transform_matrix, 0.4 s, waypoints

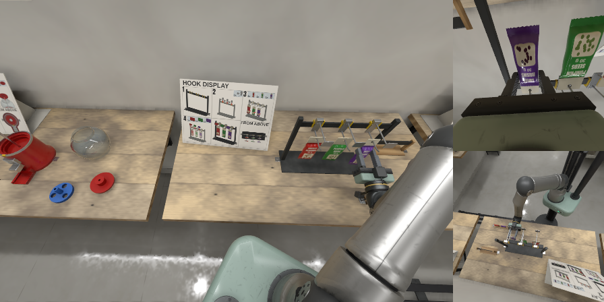R 612 -73 167, 88 45 15, -46 89 1, 42. Base. Camera -5 185 773, 49 28 -83, 49 -87 0
matrix: 0.129 -0.460 0.879 0.612 0.076 0.888 0.454 -0.073 -0.989 0.008 0.149 0.167; gripper: 0.042
base: 0.000 0.000 0.000

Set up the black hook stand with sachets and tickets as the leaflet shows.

matrix: 0.139 -0.460 0.877 0.616 0.080 0.888 0.453 -0.071 -0.987 0.007 0.161 0.165; gripper: 0.040
